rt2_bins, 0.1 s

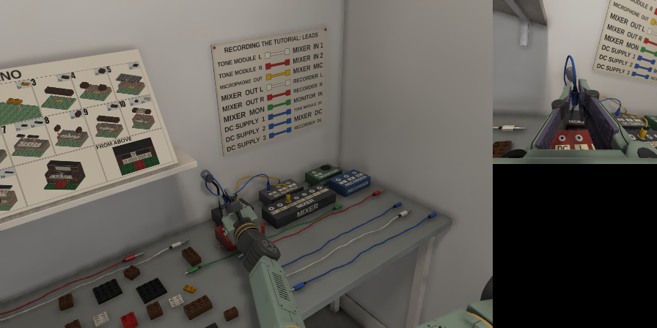R 926 44 173, 92 -38 12, -40 -90 20, 12. Base. Camera 226 595 706, 66 -61 -43, -70 -71 -8

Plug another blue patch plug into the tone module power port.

0 133 125 124 136 132 138 241 128 128 128
